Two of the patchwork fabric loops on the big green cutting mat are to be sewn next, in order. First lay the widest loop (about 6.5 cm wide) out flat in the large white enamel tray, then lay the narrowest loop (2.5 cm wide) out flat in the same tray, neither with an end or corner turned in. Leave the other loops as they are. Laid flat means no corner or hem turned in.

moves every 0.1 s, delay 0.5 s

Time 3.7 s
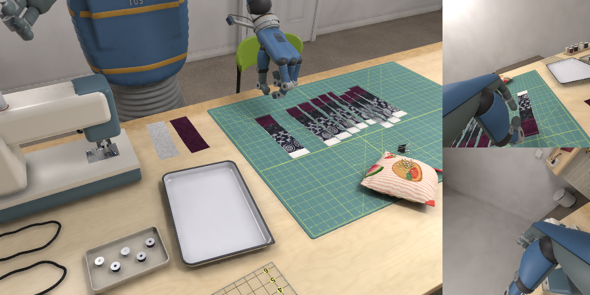C539 R408549444560499420424533443154t526483696i537667698m507668700r478668694e322469521 L538650504495598479445515582009t530450676i532400678m511430618r481435605e495490566

hold
L500499501500500500500
hold
hold
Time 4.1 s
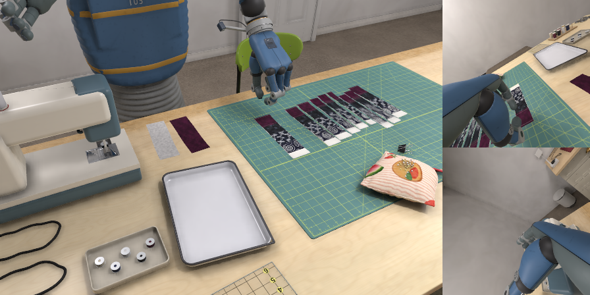C539 R408549444560499420424533443154t526483696i537667698m507668700r478668694e322469521 L534654506502600494455507589010t530451676i532399679m511430619r481435607e485491563

hold
hold
R501497502 L500498502
R501496503 L501497502
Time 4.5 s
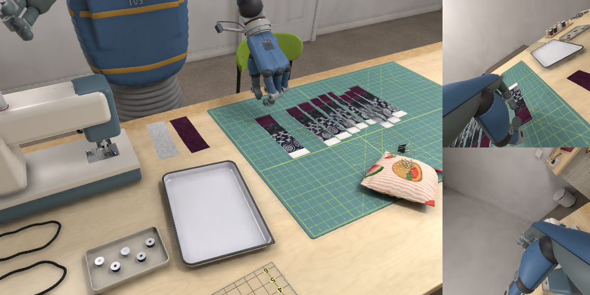C539 R408549444560499420425533443154t526483696i537667698m507668700r478668694e322469521 L533655506503600495456506590010t530451676i532399679m511430619r481435607e485491563

hold
hold
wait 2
L498518501e512518490
L497535502500500501500e520530484
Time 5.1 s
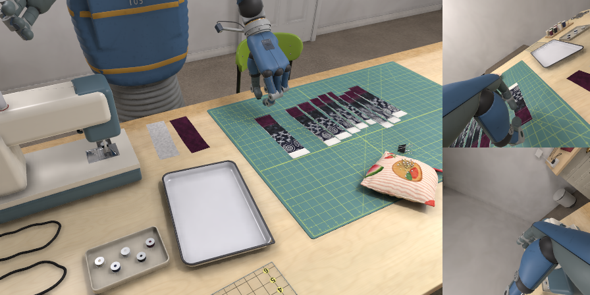C539 R408549444560499420425533443154t526483696i537667698m507668700r478668694e322469521 L533654506503600495456506589010t530451676i532399679m511430619r481435607e485491563

L496541502e520535481
L498532502
L499516501
hold
hold
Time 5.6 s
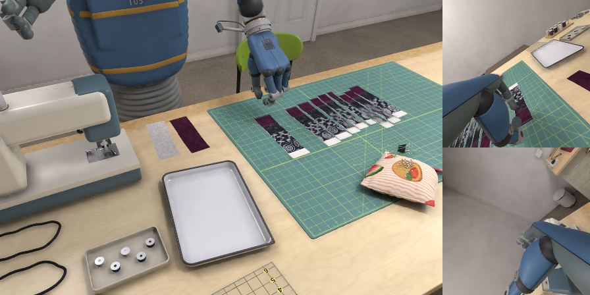C539 R408549444560499420425533443154t526483696i537667698m507668700r478668694e322469521 L533657506503600495456506589010t530451676i532399679m511430619r481435607e487494561

hold
L500499501
hold
L501500501
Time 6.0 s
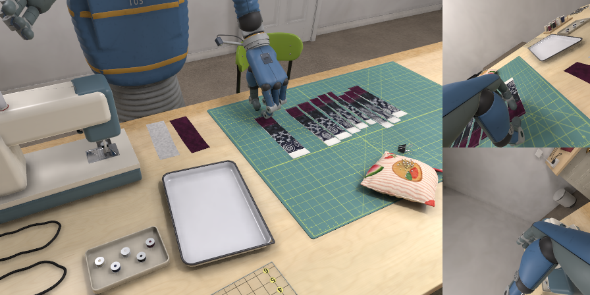C539 R408549444560499420425533443154t526483696i537667698m507668700r478668694e321469521 L532667506502600495456505589010t530451676i532399679m511430619r481435607e490501558

L502501501
L503502501
L503502501
L502502501
L502503501
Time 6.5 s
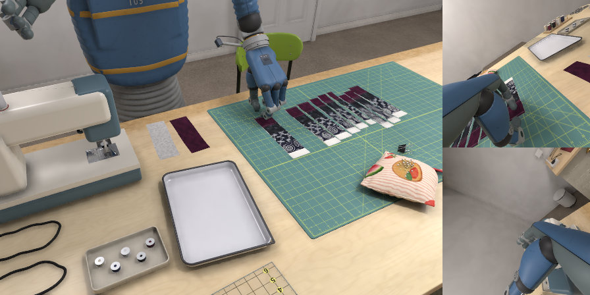C539 R408549444560499420425533443154t526483696i537667698m507668700r478668694e321469521 L532667506502600495456506589010t530451676i532399679m511430619r481435607e490501557

L502503500
L502503500
L503502500
L503502501
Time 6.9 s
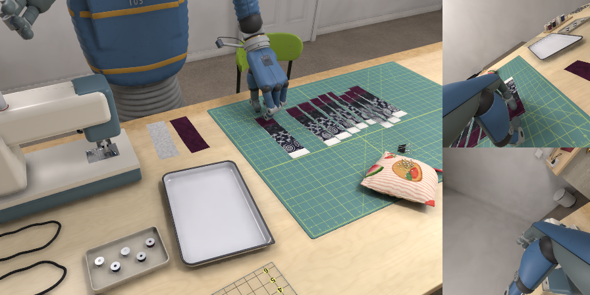C539 R408549444560499420425533443154t526483696i537667698m507668700r478668694e321469521 L533668506502600495456506590010t530451676i532399679m511430619r481435607e491502557

L503502500
L502503500
L502503500
L502503501
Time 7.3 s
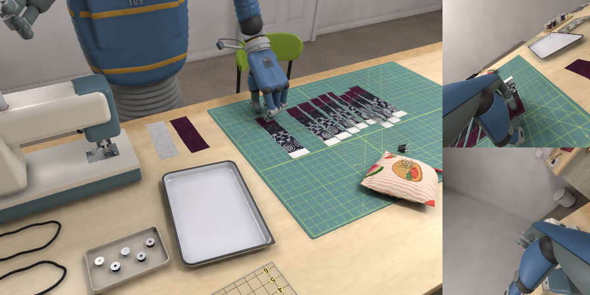C539 R408549444560499420425533443154t526483696i537667698m507668700r478668694e321469521 L534670506502600495456505590010t530451676i532399679m511430619r481435607e492503557

L500499502i499500500
hold
Lt499500500
hold
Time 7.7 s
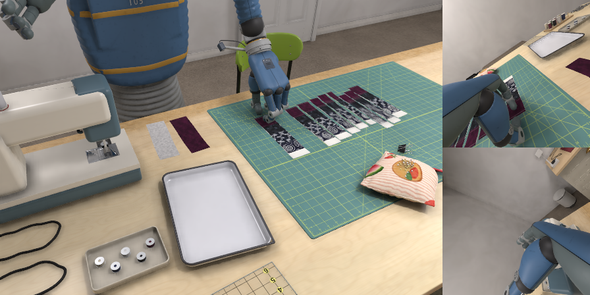C539 R408549444560499420425533443154t526483696i537667698m507668700r478668694e321469521 L535671505502600495456506590010t530451676i532399679m511430619r481435607e493504556

hold
Li500499500
Lt500495500i500505500
L500499501498500499500
hold
L499499501497500498500t500498500i500505500
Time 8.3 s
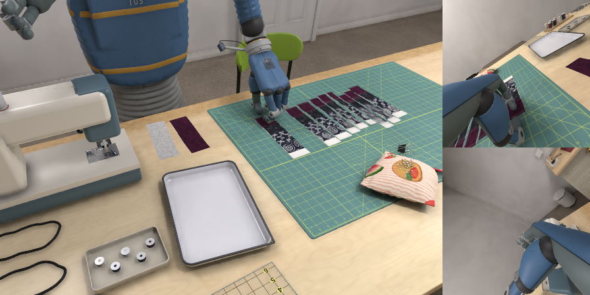C539 R408549444560499420425533443154t526483696i537667698m507668700r478668694e322469521 L535671506502600495456506589010t529451676i532399678m511430619r481435607e493504556

Lt500498500i500505500
L500499502498500499500t500498500i501505500
Lt500497500i501505500
L500500502499500499500t500496500i501505500
L500501501499500499500t500496500i500505500
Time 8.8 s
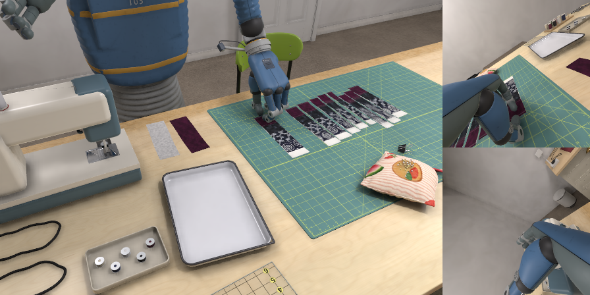C539 R408549444560499420425533443154t526483696i537667698m507668700r478668694e321469521 L535671505503600493456507589003t529446676i532404679m511430619r481435607e492505556

L500502501498500499500t500496500i500505500
L500502501t500496500i500505500
Lt500496500i501505499
Lt500496500
